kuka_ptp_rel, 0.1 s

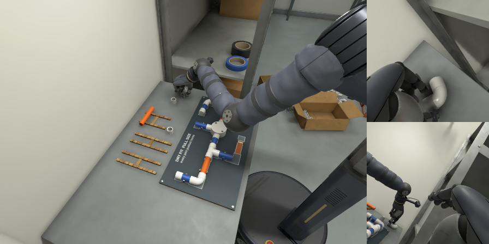R joints -47 39 -19 122 -4 33 13, 258 -102 152, 61 61 -50, 36 35 86, 96, tips 15 -12 123, 21 106 124, 4 106 125, -13 107 122, -28 104 102. L joints 26 16 -29 75 0 -64 45, 622 214 19, 0 0 -100, -95 -30 0, 10, tips 15 -29 124, 16 -64 125, 7 -44 67, -10 -41 59, -21 -40 54. Torso joints 841. Camera -36 718 700, 54 -41 -73, -61 -79 -1

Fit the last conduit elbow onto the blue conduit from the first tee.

L: PTP_REL {A1 0.12, A2 0.22, A3 0.18, A4 1.18, A5 0.31, A6 -1.17, A7 -0.28}
L: GRIP(0.0)
L: SET_middle({middle_x 0.0, middle_y -0.1, middle_z -1.8})
L: SET_ring({ring_x 0.1, ring_y -0.9, ring_z -1.7})
L: SET_little({little_x -0.3, little_y -1.3, little_z -2.0})
